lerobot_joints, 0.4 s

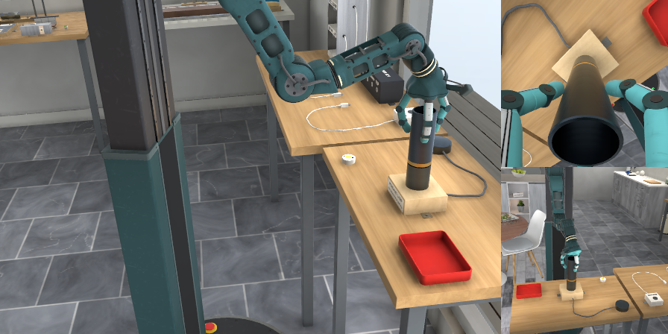R joints -20 21 90 9 -71 167, 527 177 1000, 0 0 -100, -84 -55 0, 57, tips 0 -37 152, 33 19 153, -31 18 153. Torso joints 840. Base. Camera 366 -1100 1579, -18 86 -47, 98 18 -5
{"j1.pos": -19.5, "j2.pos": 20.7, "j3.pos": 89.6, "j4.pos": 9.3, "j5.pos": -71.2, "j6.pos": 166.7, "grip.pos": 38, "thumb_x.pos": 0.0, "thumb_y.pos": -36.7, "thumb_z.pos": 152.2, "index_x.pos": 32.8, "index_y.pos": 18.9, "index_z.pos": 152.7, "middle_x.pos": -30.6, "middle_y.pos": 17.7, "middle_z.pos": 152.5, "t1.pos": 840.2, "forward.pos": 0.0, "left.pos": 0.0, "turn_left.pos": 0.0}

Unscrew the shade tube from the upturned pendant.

{"j1.pos": -15.1, "j2.pos": 24.3, "j3.pos": 83.6, "j4.pos": 30.6, "j5.pos": -81.6, "j6.pos": 131.1, "grip.pos": 26, "thumb_x.pos": 0.0, "thumb_y.pos": -31.9, "thumb_z.pos": 151.4, "index_x.pos": 24.2, "index_y.pos": 14.6, "index_z.pos": 149.9, "middle_x.pos": -24.2, "middle_y.pos": 13.4, "middle_z.pos": 150.6, "t1.pos": 840.2, "forward.pos": 0.0, "left.pos": 0.0, "turn_left.pos": 0.0}
